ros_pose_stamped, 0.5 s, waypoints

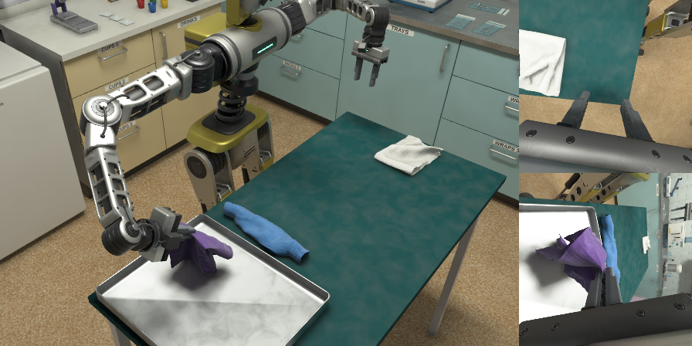R 252 -505 153, 6 82 -57, 0 57 82, 3. L 281 340 203, -1 -10 -99, -98 19 -1, 51. Base. Camera 881 -1111 1003, -45 64 -62, 81 58 1
right_pose: {position: {x: 0.2518, y: -0.5049, z: 0.1530}, orientation: {x: 0.016, y: 0.885, z: 0.465, w: 0.026}}
right_gripper: {position: 0.0033}
left_pose: {position: {x: 0.2809, y: 0.3402, z: 0.2027}, orientation: {x: 0.636, y: -0.770, z: 0.035, w: 0.038}}
left_gripper: {position: 0.0508}
base: {forward: 0.0000, left: 0.0000, turn_left: 0.000}

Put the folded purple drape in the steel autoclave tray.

right_pose: {position: {x: 0.2408, y: -0.6142, z: 0.0753}, orientation: {x: 0.052, y: 0.954, z: 0.296, w: 0.007}}
right_gripper: {position: 0.0036}
left_pose: {position: {x: 0.2810, y: 0.3401, z: 0.2027}, orientation: {x: 0.636, y: -0.770, z: 0.035, w: 0.038}}
base: {forward: -0.0001, left: 0.0000, turn_left: 0.000}
